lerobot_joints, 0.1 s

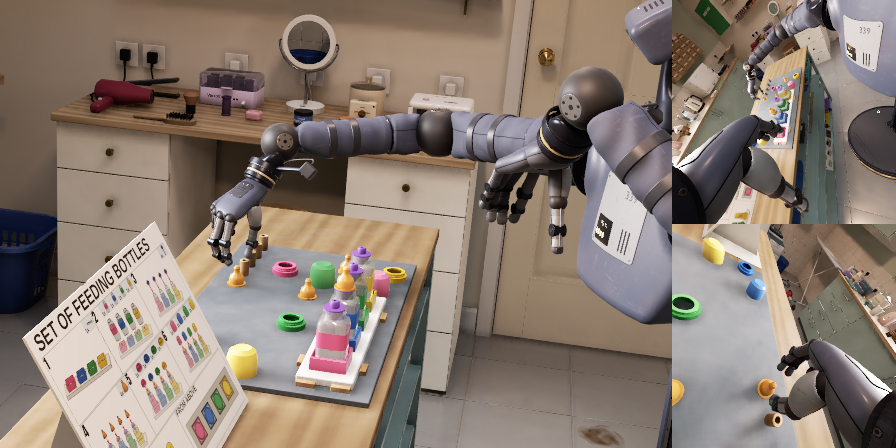R joints 71 66 -73 69 102 -54 -32, 610 -467 69, 0 0 -100, 89 46 0, 37, tips 15 21 125, 24 73 126, 6 73 126, -10 40 66, -22 39 59. L joints 95 64 -55 115 127 -90 -21, 370 200 342, 0 0 -100, -9 100 0, 96, tips 15 12 123, 21 -106 124, 4 -106 125, -13 -107 122, -28 -104 102. Torso joints 661. Camera 1022 1429 784, -29 -91 -32, -96 28 7
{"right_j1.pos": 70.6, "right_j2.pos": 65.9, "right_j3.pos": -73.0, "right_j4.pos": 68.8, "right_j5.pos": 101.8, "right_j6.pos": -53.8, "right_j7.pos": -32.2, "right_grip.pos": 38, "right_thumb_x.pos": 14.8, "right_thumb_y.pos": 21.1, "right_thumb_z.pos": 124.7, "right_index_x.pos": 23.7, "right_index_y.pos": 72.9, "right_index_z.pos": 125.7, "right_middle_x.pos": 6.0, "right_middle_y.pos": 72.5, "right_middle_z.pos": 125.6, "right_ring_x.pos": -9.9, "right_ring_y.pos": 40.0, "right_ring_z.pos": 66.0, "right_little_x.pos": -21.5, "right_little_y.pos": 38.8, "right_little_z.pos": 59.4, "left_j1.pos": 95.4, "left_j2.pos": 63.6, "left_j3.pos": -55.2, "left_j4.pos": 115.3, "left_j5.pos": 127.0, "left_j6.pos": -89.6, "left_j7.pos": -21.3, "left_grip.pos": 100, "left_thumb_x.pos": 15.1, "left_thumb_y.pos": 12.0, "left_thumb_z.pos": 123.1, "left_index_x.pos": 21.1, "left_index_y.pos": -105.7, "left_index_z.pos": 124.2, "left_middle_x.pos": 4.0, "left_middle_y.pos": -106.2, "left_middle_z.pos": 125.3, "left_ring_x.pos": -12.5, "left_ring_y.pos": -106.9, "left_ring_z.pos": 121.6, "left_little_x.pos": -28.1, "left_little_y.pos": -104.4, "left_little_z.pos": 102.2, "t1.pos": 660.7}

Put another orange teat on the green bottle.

{"right_j1.pos": 68.2, "right_j2.pos": 65.1, "right_j3.pos": -72.9, "right_j4.pos": 67.6, "right_j5.pos": 102.3, "right_j6.pos": -51.8, "right_j7.pos": -33.7, "right_grip.pos": 26, "right_thumb_x.pos": 14.8, "right_thumb_y.pos": 27.1, "right_thumb_z.pos": 124.7, "right_index_x.pos": 23.7, "right_index_y.pos": 66.9, "right_index_z.pos": 125.7, "right_middle_x.pos": 6.0, "right_middle_y.pos": 66.5, "right_middle_z.pos": 125.6, "right_ring_x.pos": -9.9, "right_ring_y.pos": 40.0, "right_ring_z.pos": 66.0, "right_little_x.pos": -21.3, "right_little_y.pos": 38.8, "right_little_z.pos": 59.3, "left_j1.pos": 95.4, "left_j2.pos": 63.6, "left_j3.pos": -55.2, "left_j4.pos": 115.2, "left_j5.pos": 126.9, "left_j6.pos": -89.6, "left_j7.pos": -21.3, "left_grip.pos": 100, "left_thumb_x.pos": 15.1, "left_thumb_y.pos": 12.0, "left_thumb_z.pos": 123.1, "left_index_x.pos": 21.1, "left_index_y.pos": -105.7, "left_index_z.pos": 124.2, "left_middle_x.pos": 4.0, "left_middle_y.pos": -106.2, "left_middle_z.pos": 125.3, "left_ring_x.pos": -12.5, "left_ring_y.pos": -106.9, "left_ring_z.pos": 121.6, "left_little_x.pos": -28.1, "left_little_y.pos": -104.4, "left_little_z.pos": 102.2, "t1.pos": 660.7}
